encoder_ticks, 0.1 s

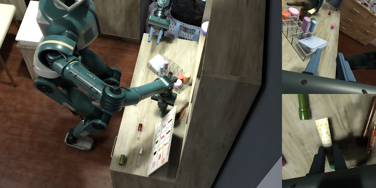R joints 96 34 -122 88 -81 60 -30, 498 -185 34, 0 4 -100, 99 -17 -1, 17. L joints 51 64 -75 101 -37 53 -77, 395 146 97, -7 -92 -38, -96 -4 27, 34. Torso joints 337. Base. Camera 556 -1139 1722, -9 51 -86, 98 18 1
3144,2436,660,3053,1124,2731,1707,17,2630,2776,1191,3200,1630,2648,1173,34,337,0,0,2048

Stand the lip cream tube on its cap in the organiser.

3139,2482,738,3048,1243,2762,1569,0,2719,2747,1193,3267,1484,2609,1161,27,337,0,0,2048
